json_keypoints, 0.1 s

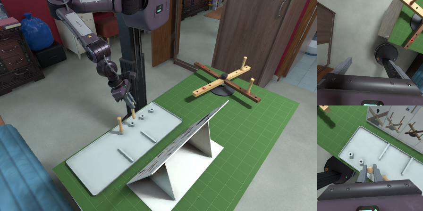R 260 -514 143, 38 18 -91, 42 -91 0, 16. L 337 403 361, 0 0 -100, 0 -100 0, 110. Base. Camera 711 -1063 761, -37 65 -67, 87 49 0
{"right": {"points": [214.0, -535.6, 251.4, 252.4, -497.4, 142.8, 267.8, -530.5, 142.8]}, "left": {"points": [337.6, 403.5, 481.1, 337.2, 338.5, 361.1, 337.3, 468.5, 361.1]}, "base": [0.0, 0.0, 0.000]}

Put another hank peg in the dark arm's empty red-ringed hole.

{"right": {"points": [234.5, -505.1, 254.7, 275.0, -474.1, 145.6, 283.7, -492.1, 145.6]}, "left": {"points": [337.6, 403.8, 481.0, 337.3, 338.6, 361.1, 337.5, 468.6, 360.9]}, "base": [-0.1, 0.0, 0.000]}
